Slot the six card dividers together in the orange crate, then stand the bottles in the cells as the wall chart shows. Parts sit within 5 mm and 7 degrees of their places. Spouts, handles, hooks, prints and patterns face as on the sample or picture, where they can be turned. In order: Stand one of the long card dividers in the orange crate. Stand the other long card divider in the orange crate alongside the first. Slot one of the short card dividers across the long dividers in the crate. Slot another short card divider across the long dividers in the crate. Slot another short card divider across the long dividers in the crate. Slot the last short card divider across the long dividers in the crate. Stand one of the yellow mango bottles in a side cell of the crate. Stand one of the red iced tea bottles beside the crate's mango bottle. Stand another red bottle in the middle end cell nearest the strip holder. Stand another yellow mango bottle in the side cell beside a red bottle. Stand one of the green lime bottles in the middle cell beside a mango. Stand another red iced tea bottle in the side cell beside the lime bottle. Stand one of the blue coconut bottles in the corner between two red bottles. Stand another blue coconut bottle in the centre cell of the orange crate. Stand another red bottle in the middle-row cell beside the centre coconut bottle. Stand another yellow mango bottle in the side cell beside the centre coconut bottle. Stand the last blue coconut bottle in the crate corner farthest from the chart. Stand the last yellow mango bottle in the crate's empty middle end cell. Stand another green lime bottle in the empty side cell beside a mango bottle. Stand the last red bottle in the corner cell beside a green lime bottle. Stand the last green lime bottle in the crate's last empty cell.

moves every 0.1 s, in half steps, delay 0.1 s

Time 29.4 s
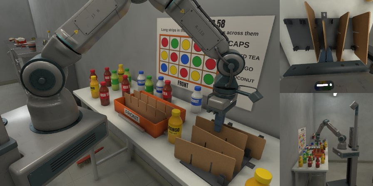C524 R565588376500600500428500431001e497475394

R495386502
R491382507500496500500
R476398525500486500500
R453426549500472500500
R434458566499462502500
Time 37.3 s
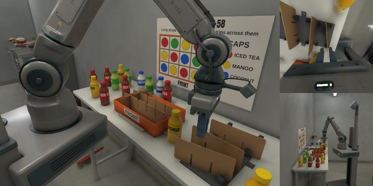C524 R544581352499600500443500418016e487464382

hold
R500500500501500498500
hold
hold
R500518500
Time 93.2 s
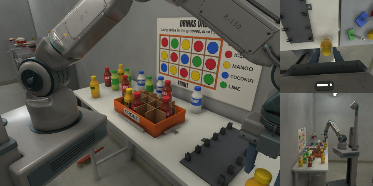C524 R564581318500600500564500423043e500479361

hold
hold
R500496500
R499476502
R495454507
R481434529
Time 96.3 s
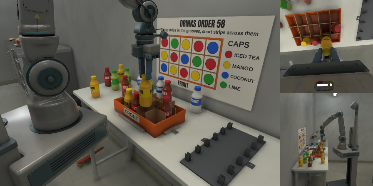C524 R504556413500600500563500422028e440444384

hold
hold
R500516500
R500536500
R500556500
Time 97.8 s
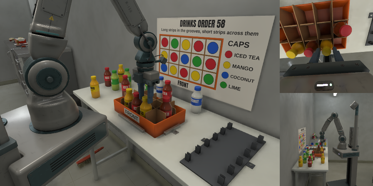C524 R504580413500600500563500422043e457449395

R500500500
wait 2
R500476500
R499452504
R494426521
R488420545
R484436575
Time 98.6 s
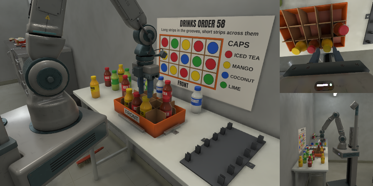C524 R504570416500600500563500422043e447446391

R478462596
R475484610
R474494614500498500500
R472500613
R474500614
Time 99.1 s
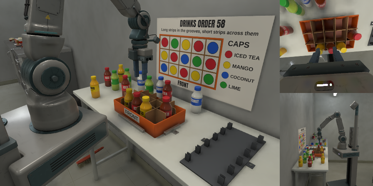C524 R498563441500600499563499423043e447447398

R474500614
R474500614
R474500614
R474500614
R474500614
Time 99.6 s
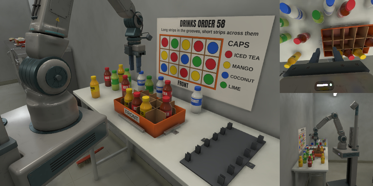C524 R492563466500600499564500423043e450451409

R473500611
R473500611
R474500614
R474500614
R474500614
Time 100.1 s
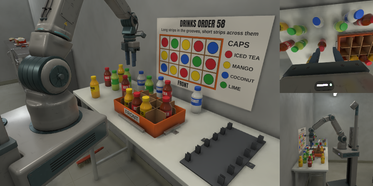C524 R484563497500600499564500423043e452462429

R474502614
R475506612
R475522606
R477536594
R486548563
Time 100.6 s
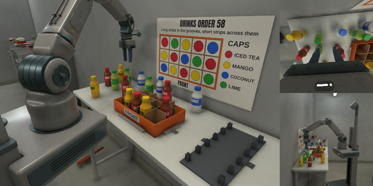C524 R477566525500600499563500423043e451478448

R495548532
R499530508
hold
hold
hold
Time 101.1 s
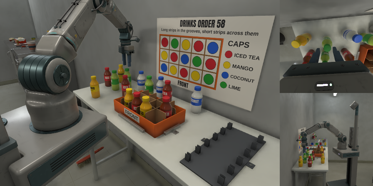C524 R476573531500600500564500423043e452483452

hold
R499512496501500498500
R499526491
R499534491
R501532496
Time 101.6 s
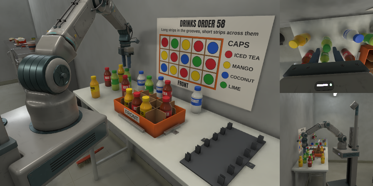C524 R476577530500600500564500423043e452483452

R503526499
R500520500
R500510500
hold
R500500500
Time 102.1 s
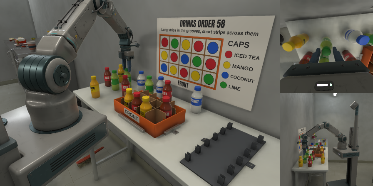C524 R476581530500600500563500423043e452485453

R500500500500500500481
hold
hold
hold
R501486498
R501462498
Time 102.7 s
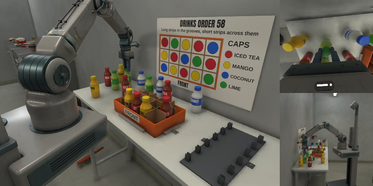C524 R476581530500600500564500423028e452485453

R503430492
R506404483
R512394466
R519396447
R526410427
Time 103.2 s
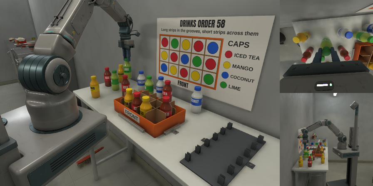C524 R478559524501600500564500423028e451473444

R534424412
R535442402
R537454396
R539466391
R540476389
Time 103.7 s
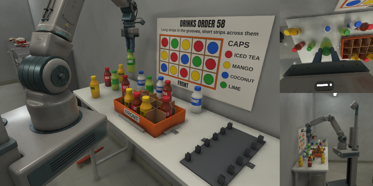C524 R487545500501600500564500423028e450458424

R540484389
R540490389
R542494388
R543496386
R540498387
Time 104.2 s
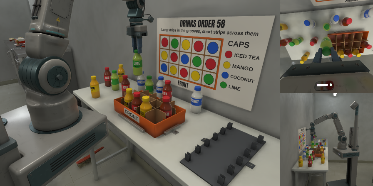C524 R497543472501600501564500423028e448450406

R540498387
R540500387
R542500388
R540502387499500502500
R540506387
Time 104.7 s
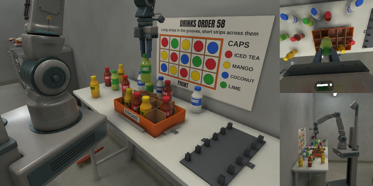C524 R508543444500600500564500423028e445446394

R540520393
R536542405
R526556428
R515558459
R506544483
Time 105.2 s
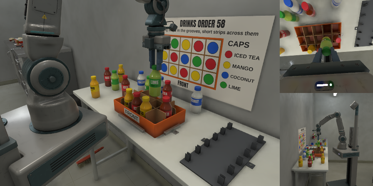C524 R516553423500600500564500423028e448446391

R502522494
hold
hold
hold
R499518504
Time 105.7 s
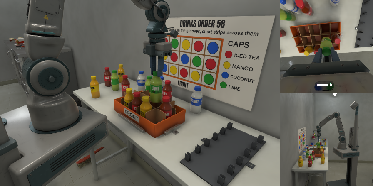C524 R516556422500600500564500423028e449447392

R499538504
R499556502
R502562501
R500564500
R500564500
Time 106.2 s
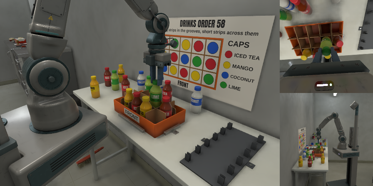C524 R516569423500600500564500423028e456450397

R500556500
R500548500
R500534500
R500524500500500500515
R500512500
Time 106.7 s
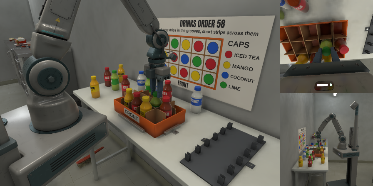C524 R516580423500600500564500423040e463453402

hold
hold
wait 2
R500474500
R502450505
R513432530
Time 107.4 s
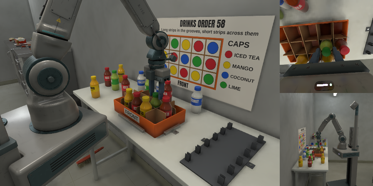C524 R516578423500600500564500423043e461452400

R525436560
R540456591
R545480605
R547496612
R547502612
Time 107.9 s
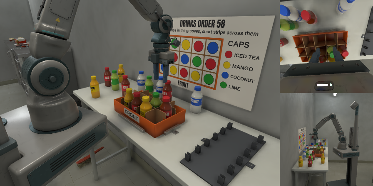C524 R524567441500600500564500423043e463455408

R546506608
R545514601
R533528573
R519538543
R507528515
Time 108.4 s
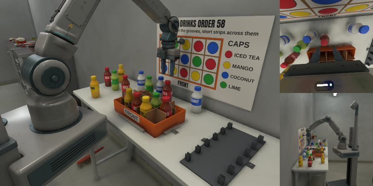C524 R533571465500600500564500423043e472466422

hold
hold
hold
hold
R500514500
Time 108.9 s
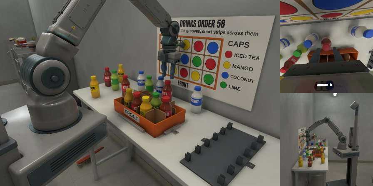C524 R534573466500600500564500423043e473467422

R500526500498500499500
R500536500
R500532500
R499526497
R500518500
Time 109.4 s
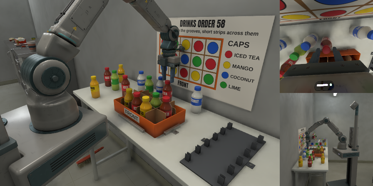C524 R534580466500600499564499423043e475470424

R500510500
hold
hold
R500498500500500500481
R500500500
